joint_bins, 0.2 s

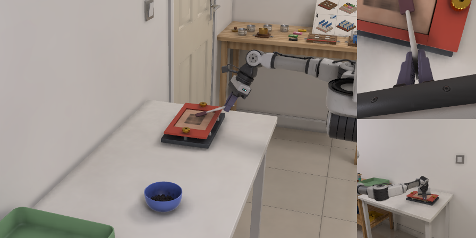R joints 95 92 -90 85 110 -68 -41, 684 -411 72, 42 22 -88, 46 -89 1, 8. Torso joints 573. Base. Camera 276 1358 825, 30 -86 -41, -95 -33 0

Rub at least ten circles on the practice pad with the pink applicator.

125 130 127 123 127 124 127 0 128 128 128 128
